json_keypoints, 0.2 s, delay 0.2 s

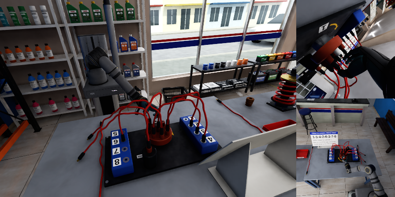R 596 278 119, 94 -33 4, 33 94 2, 31, tips 12 19 104, 19 65 105, 3 59 105. Base. Camera 1151 152 531, -86 18 -48, 24 97 -5
{"arm": {"points": [482.7, 317.6, 113.7, 587.2, 253.6, 118.5, 604.1, 301.4, 119.3], "thumb": [12.4, 18.9, 104.1], "index": [19.2, 64.8, 105.1], "middle": [3.2, 59.5, 104.9]}, "base": [0.0, 0.0, 0.000]}

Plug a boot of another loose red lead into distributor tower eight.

{"arm": {"points": [452.9, 329.0, 158.6, 557.6, 266.0, 163.7, 573.9, 311.5, 164.5], "thumb": [12.1, 18.5, 104.1], "index": [18.2, 59.8, 105.1], "middle": [3.2, 59.6, 104.9]}, "base": [-0.2, -0.1, 0.000]}
